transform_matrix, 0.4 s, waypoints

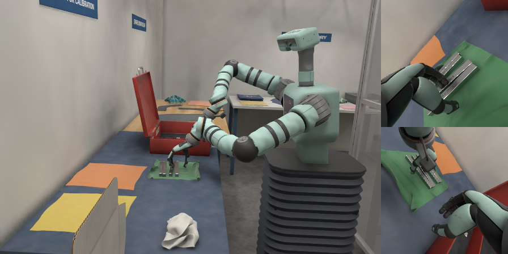R 486 -56 99, -8 -2 -100, 96 27 -8, 24, tips 13 21 104, 18 58 105, 3 58 105. L 571 103 27, 1 0 -100, -99 -10 -1, 38, tips 12 -14 104, 18 -64 105, 3 -66 105. Base. Camera 457 1514 528, 5 -97 -23, -100 -6 4
right matrix: -0.267 0.961 -0.078 0.486 0.964 0.266 -0.017 -0.056 0.004 -0.080 -0.997 0.099; gripper: 0.024; thumb: 0.013 0.021 0.104; index: 0.018 0.058 0.105; middle: 0.003 0.058 0.105
left matrix: 0.104 -0.995 0.010 0.571 -0.995 -0.103 0.003 0.103 -0.002 -0.011 -1.000 0.027; gripper: 0.038; thumb: 0.012 -0.014 0.104; index: 0.018 -0.064 0.105; middle: 0.003 -0.066 0.105
base: 0.000 0.000 0.000

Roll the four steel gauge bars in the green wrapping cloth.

right index: 0.018 0.057 0.105; middle: 0.004 0.057 0.105
left matrix: 0.103 -0.995 0.002 0.568 -0.995 -0.103 0.003 0.102 -0.003 -0.002 -1.000 0.024; thumb: 0.013 -0.014 0.104; index: 0.018 -0.063 0.105; middle: 0.004 -0.065 0.106
